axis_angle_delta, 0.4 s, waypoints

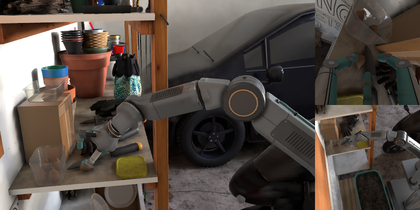R 438 712 63, 40 61 -69, 91 -19 36, 54, tips 0 -35 146, 30 18 147, -30 18 146. Camera -499 603 516, 95 -13 -30, -14 -99 -2

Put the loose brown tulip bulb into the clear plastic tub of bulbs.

position: 0.1 -0.3 -0.3; rotation: -0.97 0.01 -0.26 0.4; gripper: 5.4; thumb: 0.0 0.0 0.0; index: 0.0 0.0 0.0; middle: 0.0 0.0 0.0
